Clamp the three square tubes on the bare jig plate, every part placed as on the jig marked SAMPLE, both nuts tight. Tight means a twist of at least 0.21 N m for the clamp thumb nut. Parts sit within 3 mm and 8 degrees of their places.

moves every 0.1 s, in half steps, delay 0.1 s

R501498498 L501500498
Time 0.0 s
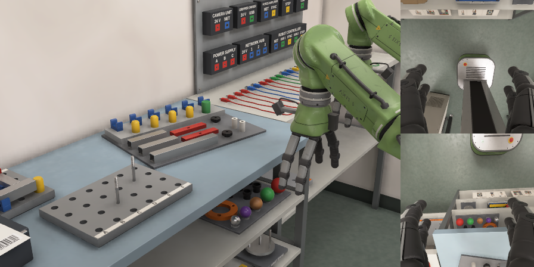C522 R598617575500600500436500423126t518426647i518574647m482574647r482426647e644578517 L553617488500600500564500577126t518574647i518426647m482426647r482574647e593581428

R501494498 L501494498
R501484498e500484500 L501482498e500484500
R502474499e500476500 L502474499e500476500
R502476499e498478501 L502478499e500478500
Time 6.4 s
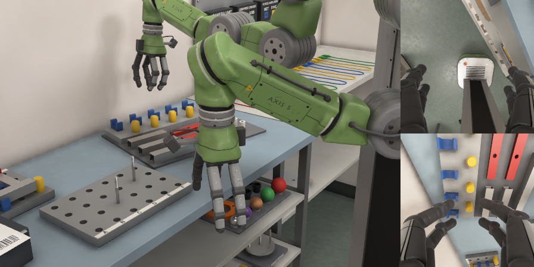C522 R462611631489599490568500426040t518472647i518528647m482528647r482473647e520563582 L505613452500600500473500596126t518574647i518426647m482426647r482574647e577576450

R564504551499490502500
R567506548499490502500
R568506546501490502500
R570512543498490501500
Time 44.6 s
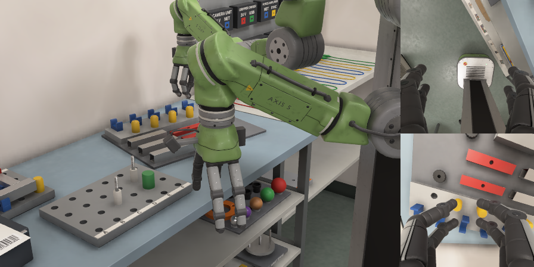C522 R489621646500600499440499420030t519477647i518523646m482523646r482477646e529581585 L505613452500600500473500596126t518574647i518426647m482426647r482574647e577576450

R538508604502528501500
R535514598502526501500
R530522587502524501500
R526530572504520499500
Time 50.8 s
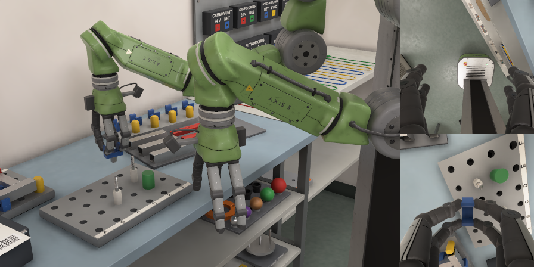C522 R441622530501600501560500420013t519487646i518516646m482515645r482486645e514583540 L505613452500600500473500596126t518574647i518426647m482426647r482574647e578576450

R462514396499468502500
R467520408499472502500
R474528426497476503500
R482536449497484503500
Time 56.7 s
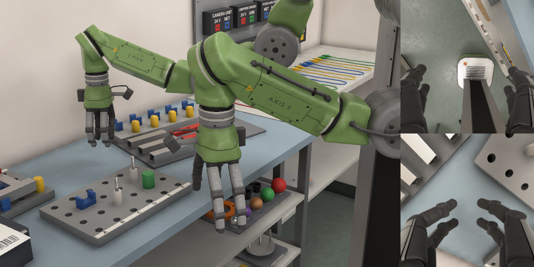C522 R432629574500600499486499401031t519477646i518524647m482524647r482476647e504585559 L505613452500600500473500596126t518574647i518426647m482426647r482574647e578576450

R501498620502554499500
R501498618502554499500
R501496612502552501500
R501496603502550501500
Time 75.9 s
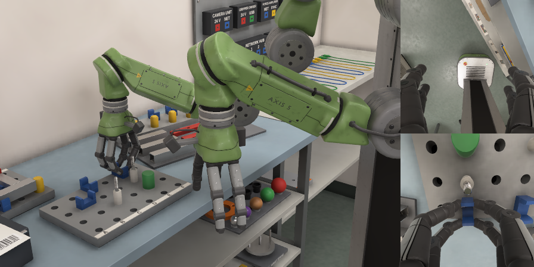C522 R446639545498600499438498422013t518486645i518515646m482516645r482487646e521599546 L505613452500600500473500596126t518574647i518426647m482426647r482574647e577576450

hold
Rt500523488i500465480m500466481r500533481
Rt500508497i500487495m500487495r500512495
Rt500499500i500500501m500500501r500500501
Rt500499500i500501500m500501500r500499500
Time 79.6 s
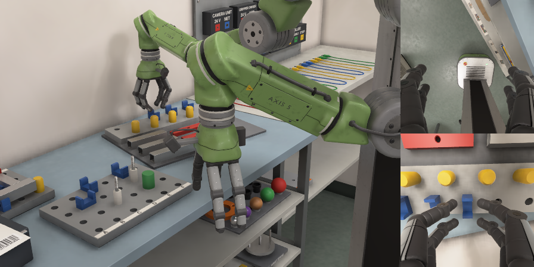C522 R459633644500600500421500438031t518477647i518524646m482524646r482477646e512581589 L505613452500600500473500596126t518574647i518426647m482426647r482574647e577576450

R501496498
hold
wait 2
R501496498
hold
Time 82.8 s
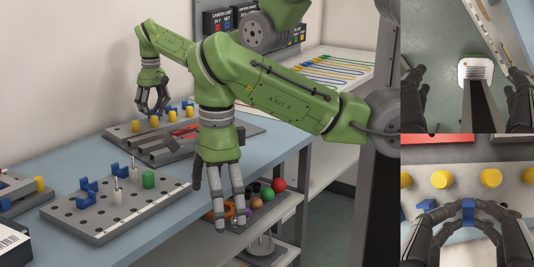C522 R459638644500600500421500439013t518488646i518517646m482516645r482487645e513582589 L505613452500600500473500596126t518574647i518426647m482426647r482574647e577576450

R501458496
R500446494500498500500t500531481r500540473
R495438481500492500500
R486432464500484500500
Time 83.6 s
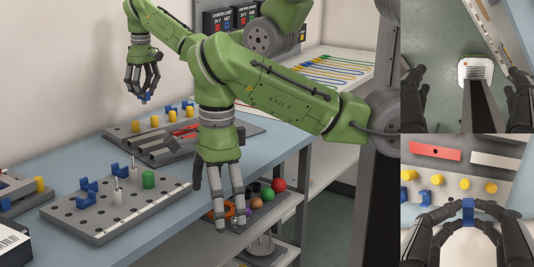C522 R451615627500600500440500420013t518488646i518517646m482516645r482487645e509577581 L505613452500600500473500596126t518574647i518426647m482426647r482574647e577576450

R462472390499450498500
R465478387498450499500
R469486386498450501500
R475490385500448500500
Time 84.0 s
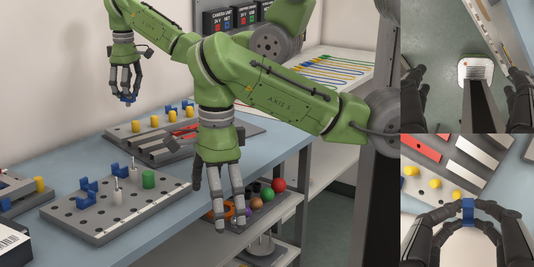C522 R442611603500600501473500404013t518488646i518517646m482516645r482487645e507575570 L505613452500600500473500596126t518574647i518426647m482426647r482574647e577576450

R483494382500446500500
R489496383498446499500
R497498383498448499500
R503502381498450501500
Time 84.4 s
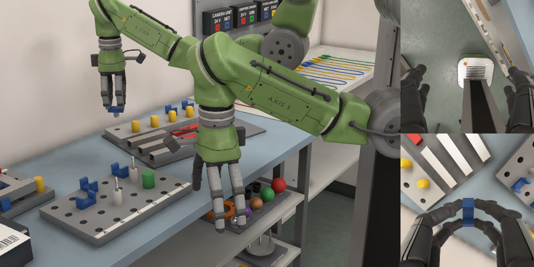C522 R439610578500600501512501401013t518488646i518517646m482516645r482487645e508575558 L505613452500600500473500596126t518574647i518426647m482426647r482574647e577576450

R509506381498450501500
R516510384500448500500
R521516387500450500500
R525524387498452499500
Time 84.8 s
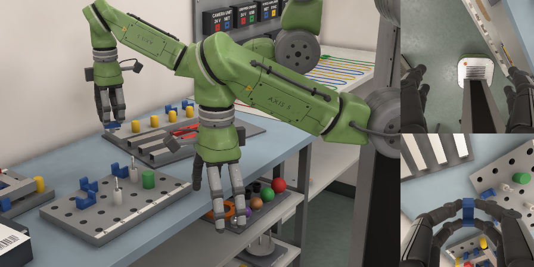C522 R441613553500600501548501412013t518488646i518517646m482516645r482487645e514577548 L505613452500600500473500596126t518574647i518426647m482426647r482574647e577576450

R527532393498454499500
R528544403498458501500
R524552419498464501500
R517558441498474501500
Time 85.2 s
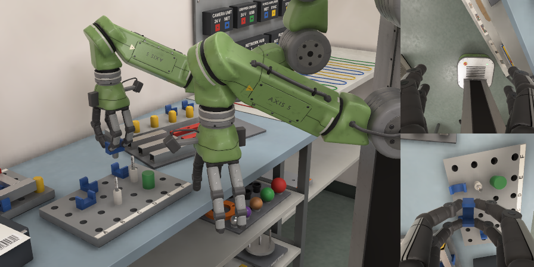C522 R446622532500600501573500432013t518488646i518517646m482516645r482487645e519584541 L505613452500600500473500596126t518574647i518426647m482426647r482574647e577576450

R511556466498484501500
R508550483
R503534495
R502514499500500500500
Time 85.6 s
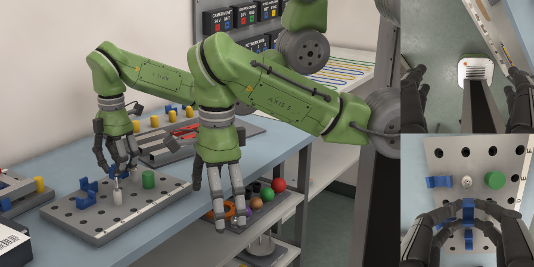C522 R447633527500600500578500437013t518488646i518517646m482516645r482487645e521590540 L505613452500600500473500596126t518574647i518426647m482426647r482574647e577576450

hold
Rt500531480i500456471m500458473r500539474
hold
hold
hold
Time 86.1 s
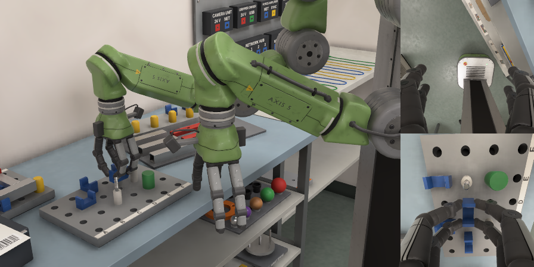C522 R447633527500600500578500437013t518488646i518517646m482516646r482487645e521590540 L505613452500600500473500596126t518574647i518426647m482426647r482574647e578576450

R501500502
Re511456503
R502498501
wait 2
R502502499500494500500
R502506499500490500500
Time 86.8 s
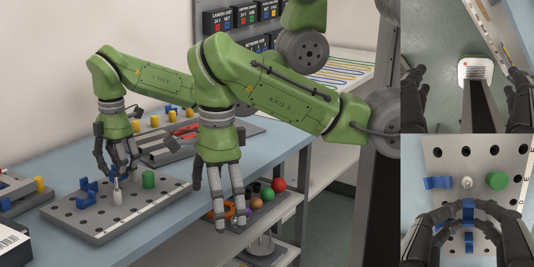C522 R447633527500600500578500438013t518488646i518517646m482516646r482487645e521590540 L505613452500600500473500596126t518574647i518426647m482426647r482574647e577576450

R502510499
R502514499
R502520499
R502524499
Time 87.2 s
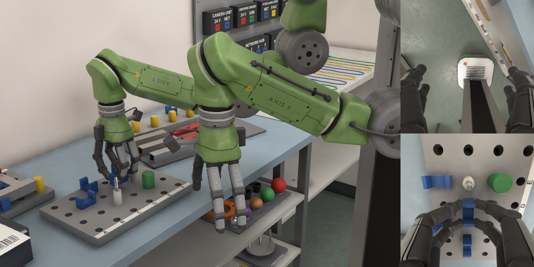C522 R447636527500600500580500441013t518488646i518517646m482516646r482487645e521592540 L505613452500600500473500596126t518574647i518426647m482426647r482574647e577576450

R502516501
R502504501
hold
hold
Rt500517491i500475488m500476489r500522490
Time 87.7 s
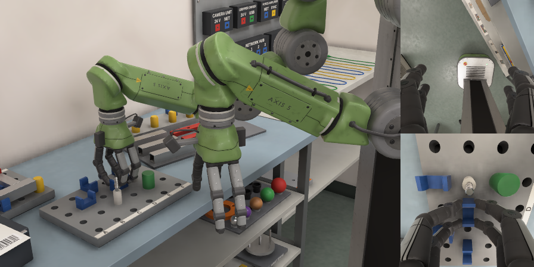C522 R447639527500600500580500441013t518488646i518517646m482516645r482487645e522593540 L505613452500600500473500596126t518574647i518426647m482426647r482574647e578576450

Rt500501500i500499500m500499500r500501500
Rt500499500i500501500m500501500r500499500
Rt500499500i500501500m500501500r500499500
Rt500499500i500501500m500501500r500499500
Rt500498500i500502500m500502500r500498500
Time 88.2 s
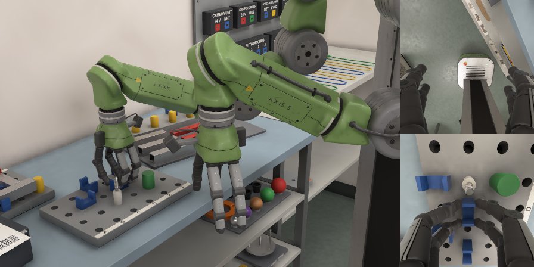C522 R447639527500600500580500441018t518485646i518520646m482518646r482484646e522593540 L505613452500600500473500596126t518574647i518426647m482426647r482574647e578576450

Rt500492500i500506500m500506500r500494500
Rt500491500m500506500r500493500
Rt500494500i500503500m500503500r500495500
Ri500499500
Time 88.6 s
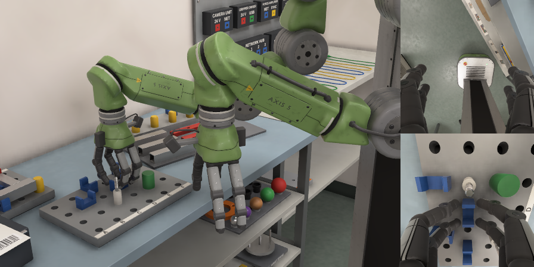C522 R447639527500600500580500441031t518478646i518525647m482523646r482479646e522593540 L505613452500600500473500596126t518574647i518426647m482426647r482574647e577576450

R502490499
R502474499
R501458502
R502444501
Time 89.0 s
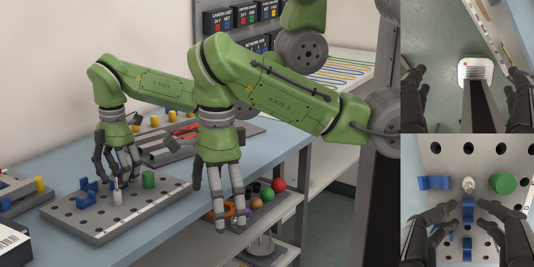C522 R447636527500600500580500441030t518477646i518523646m482523646r482477646e521591540 L505613452500600500473500596126t518574647i518426647m482426647r482574647e577576450

R507438517500506500500
R513440542500516500500
R521450571500528500500
R526462595499536498500
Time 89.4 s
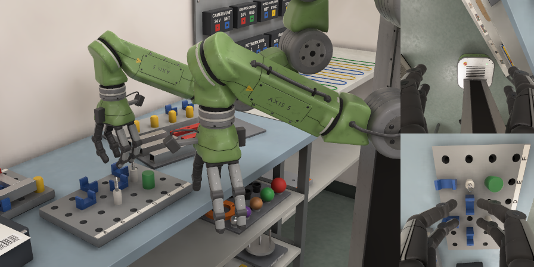C522 R449623533499600500576500434030t518477646i518523646m482523646r482477646e523585542 L505613452500600500473500596126t518574647i518426647m482426647r482574647e577576450

R530476610499542498500
R531486616501544498500
R534492617502546499500
R534496617502546499500
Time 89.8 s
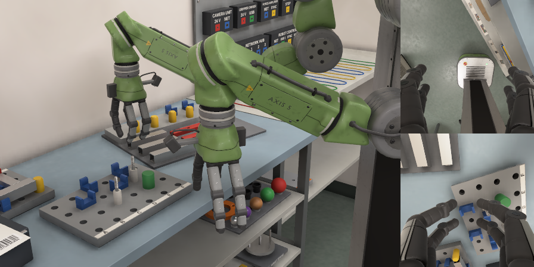C522 R455618556500600499552500415030t518477646i518523646m482523646r482477646e528584549 L505613452500600500473500596126t518574647i518426647m482426647r482574647e577576450

R534500617501546498500
R534500617501544498500
R534500617502546499500
R534500617502546499500
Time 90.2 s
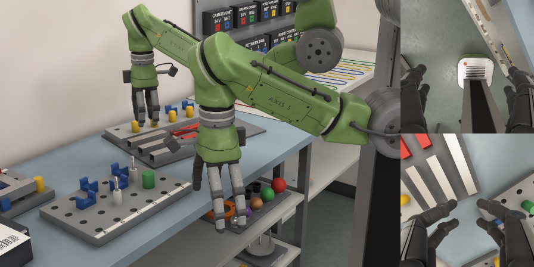C522 R462618581500600499521499402030t518477646i518523646m482523646r482477646e529584556 L505613452500600500473500596126t518574647i518426647m482426647r482574647e577576450

R534498617502544499500
R534498617502544499500
R533500615502546499500
R533498615502546499500
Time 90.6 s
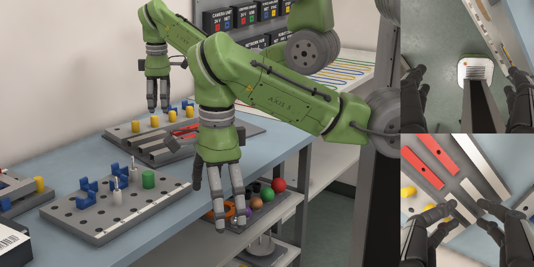C522 R469618606500600499488499401030t518477646i518523646m482523646r482477646e528583566 L505613452500600500473500596126t518574647i518426647m482426647r482574647e577576450

R533498615502544499500
R533500615504544499500
R533502615504546499500
R533506615502546501500
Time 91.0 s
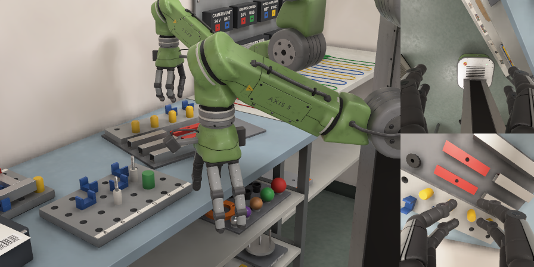C522 R476619631501600499456499410030t518477646i518523646m482523646r482477646e525582580 L505613452500600500473500596126t518574647i518426647m482426647r482574647e577576450

R533512613502544501500
R531518608502542501500
R528526594502536501500
R524536574504530501500
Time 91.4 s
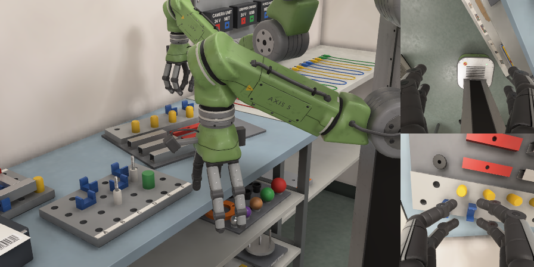C522 R483623655500600499430499429030t518477646i518523646m482523646r482477646e524581595 L505613452500600500473500596126t518574647i518426647m482426647r482574647e577576450

R516542550504520501500
R509542525502512501500
R505532509
R502516501
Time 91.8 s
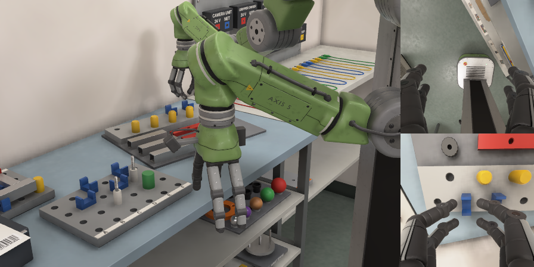C522 R486632664500600499421499439030t518477646i518523646m482523646r482477646e524580599 L505613452500600500473500596126t518574647i518426647m482426647r482574647e577576450

hold
hold
hold
hold
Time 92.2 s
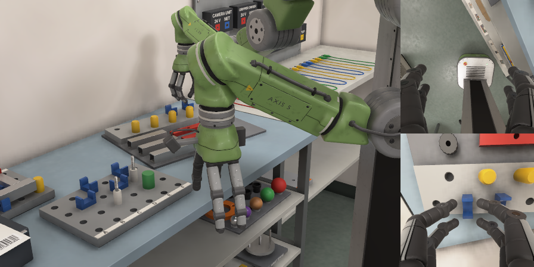C522 R485633665500600500421500439030t518477646i518523646m482523646r482477646e524581599 L505613452500600500473500596126t518574647i518426647m482426647r482574647e577576450

hold
R501496498
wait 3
R503506497
R503514497502500499500
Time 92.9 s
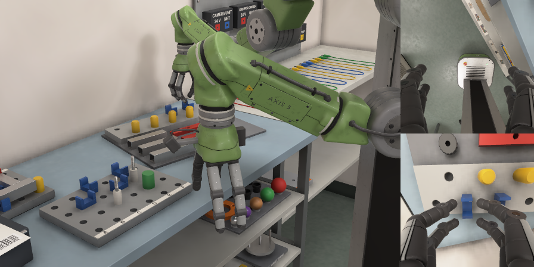C522 R485633664500600500421500439030t518477646i518523646m482523646r482477646e524581598 L505613452500600500473500596126t518574647i518426647m482426647r482574647e577576450

R503518497
R502518499
R502514499
R502508499
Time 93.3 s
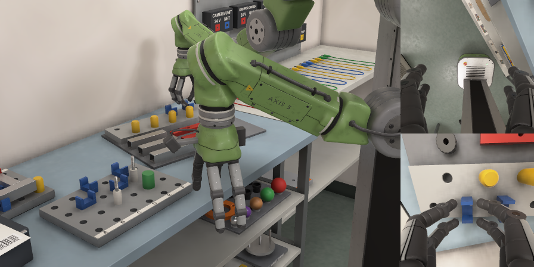C522 R485637664500600500421500439030t518477646i518523646m482523646r482477646e524582598 L505613452500600500473500596126t518574647i518426647m482426647r482574647e577576450

R504504499500500500500
hold
hold
Rt500502500i500497500m500498500r500501500
Rt500504500i500495500m500496500r500504500
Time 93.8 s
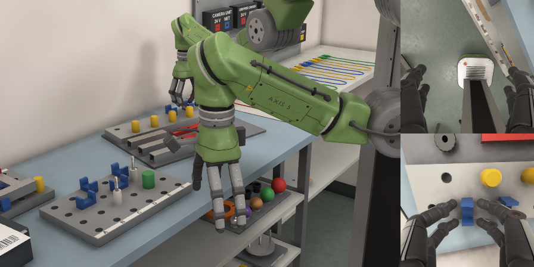C522 R485638664500600500421500439030t518477646i518523646m482523646r482477646e524582598 L505613452500600500473500596126t518574647i518426647m482426647r482574647e577576450

Rt500504500
Rt500504500i500495500m500496500
Rt500504500i500495500m500496500r500504500
Rt500504500i500495500m500496500
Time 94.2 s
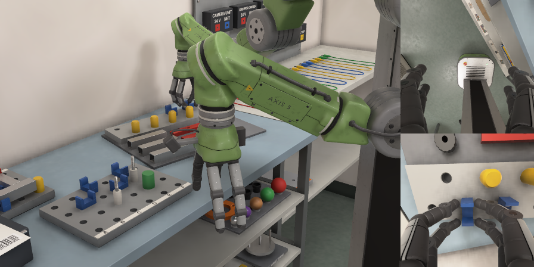C522 R485638664500600500421500439020t518482646i518518647m482519646r482481646e524582598 L505613452500600500473500596126t518574647i518426647m482426647r482574647e577576450

Rt500504500i500499500m500496500r500504500
Rt500499500m500496500r500504500
Rt500506497i500490496m500492497r500508497
Rt500518491i500471486m500475487r500525488
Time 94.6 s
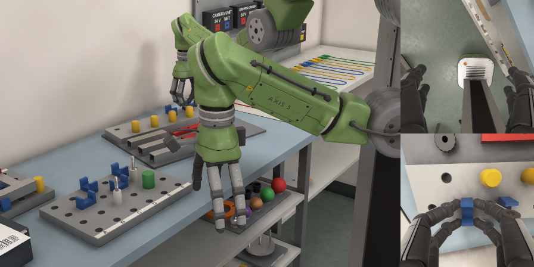C522 R485638664500600500421500439018t518483647i518517647m482517647r482483647e524582598 L505613452500600500473500596126t518574647i518426647m482426647r482574647e577576450

Rt500530484i500459474m500461475r500539476
Rt500532482i500456470m500458472r500542472
R501494498i500457471m500459473
R501482498
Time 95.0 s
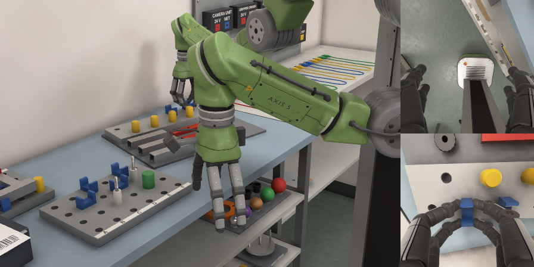C522 R485638664500600500421500439013t518485646i518514646m482515645r482485645e524582598 L505613452500600500473500596126t518574647i518426647m482426647r482574647e577576450

R501466498
R499450496500498500500
R495440489500496500500
R482436472500490500500
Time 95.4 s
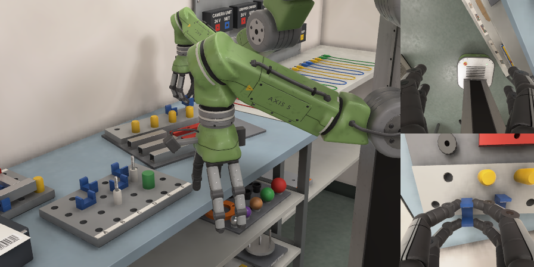C522 R485630664500600501422501438013t518485646i518514646m482515645r482486645e524581598 L505613452500600500473500596126t518574647i518426647m482426647r482574647e577576450

R467436453500484500500
R451442433500476500500
R441452419498472499500
R434460408498468499500
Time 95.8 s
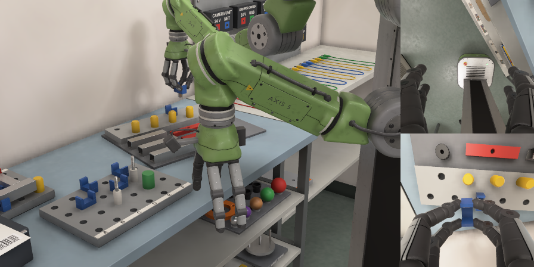C522 R476618653500600501431501428013t518485646i518514646m482515645r482486645e519579592 L505613452500600500473500596126t518574647i518426647m482426647r482574647e577576450

R433468404498466501500
R433476400498466501500
R437482397498466499500
R438486394498464499500
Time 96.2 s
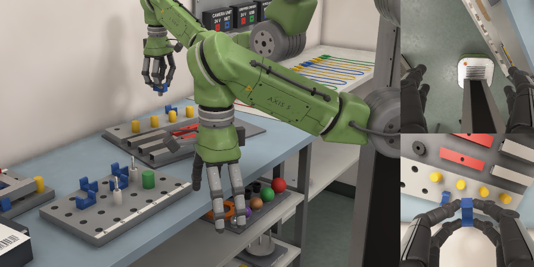C522 R462612633500600501450501413013t518485646i518514646m482515645r482486645e514577582 L505613452500600500473500596126t518574647i518426647m482426647r482574647e577576450

R442488393500464500500
R448492392500464500500
R452494391498464501500
R455496388498464501500
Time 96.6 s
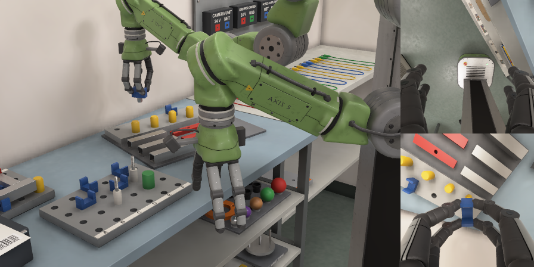C522 R449610610501600501475501403013t518485646i518514646m482515645r482486645e510576571 L505613452500600500473500596126t518574647i518426647m482426647r482574647e577576450

R461496386498464501500
R469496384498464501500
R474498383498464501500
R480498381498464501500
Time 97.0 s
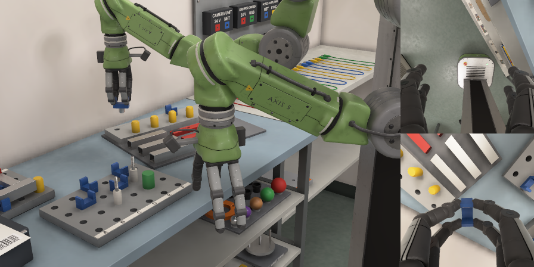C522 R440610586500600501502501400013t518485646i518514646m482515645r482486645e508575560 L505613452500600500473500596126t518574647i518426647m482426647r482574647e577576450

R484498380498464501500
R490500380498464501500
R497502381500464500500
R502504379500464500500
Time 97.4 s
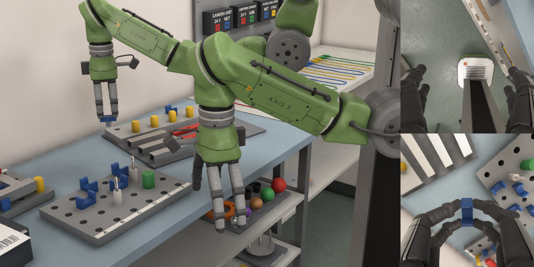C522 R436611560500600501528500404013t518485646i518514646m482515645r482486645e508576550 L505613452500600500473500596126t518574647i518426647m482426647r482574647e578576450

R504506379498464501500
R509510381498466501500
R514512382498466501500
R516520384498466501500
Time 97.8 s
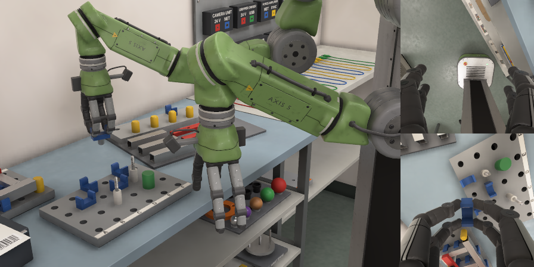C522 R437613534500600501552501415013t518485646i518514646m482515645r482486645e509578540 L505613452500600500473500596126t518574647i518426647m482426647r482574647e578576450

R517526386498468501500
R518534391498470501500
R517542402498472501500
R514552424498478501500
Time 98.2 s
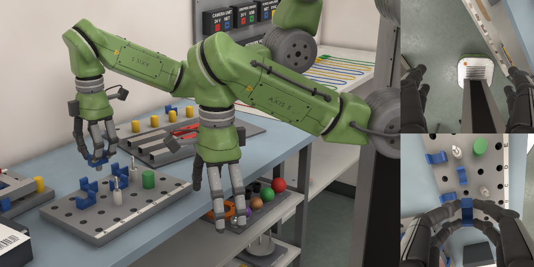C522 R440619510500600501571500430013t518485646i518514646m482515645r482486645e510583530 L505613452500600500473500596126t518574647i518426647m482426647r482574647e578576450

R511556447498484501500
R507552471
R503542489499496502500
R504524499
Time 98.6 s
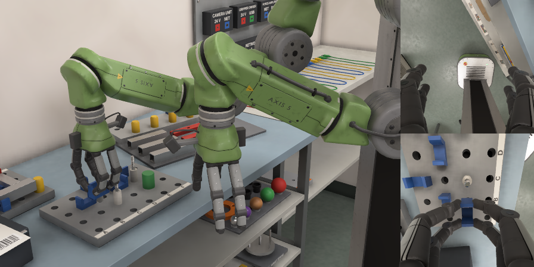C522 R442631499500600500578500437013t518485646i518514646m482515645r482486645e511588527 L505613452500600500473500596126t518574647i518426647m482426647r482574647e578576450

Re507464504
Re505460503
R501498502
R501500502
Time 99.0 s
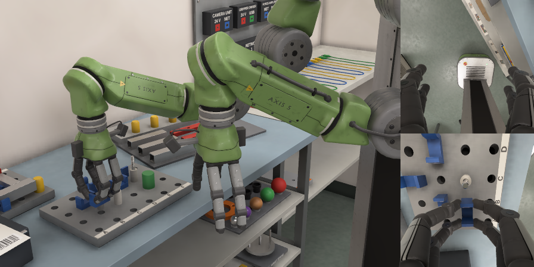C522 R442633499499600500578500438013t518485646i518514646m482515645r482486645e512589528 L505613452500600500473500596126t518574647i518426647m482426647r482574647e578576450

R501502502498502501500
R501502504
R503502503
R503504503
